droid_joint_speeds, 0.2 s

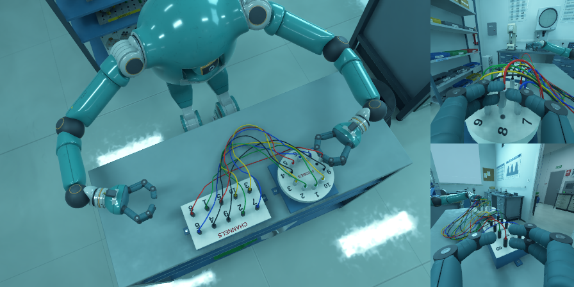R joints 46 72 7 87 141 -61 21, 590 -311 171, 44 89 -9, 90 -43 7, 18, tips 0 -17 129, 12 17 130, -12 17 130. L joints 69 64 -18 76 140 -61 16, 651 208 136, 31 -95 -10, -95 -30 -6, 4, tips 0 13 129, 12 -5 132, -12 -12 131. Torso joints 337. Base. Camera 863 -158 1121, -37 8 -93, 37 93 -7

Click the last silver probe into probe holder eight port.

[0.00, 0.00, 0.00, -0.01, 0.00, 0.00, 0.00, 0.86, 0.000, 0.000, 0.000, 0.000, 0.000, 0.000, 0.000, 0.000, 0.000, -0.02, -0.05, 0.01, -0.03, 0.01, -0.01, -0.05, 1.00, 0.000, 0.000, 0.000, 0.000, 0.000, 0.000, 0.000, 0.000, 0.000, 0.000, 0.000, 0.000, 0.00]
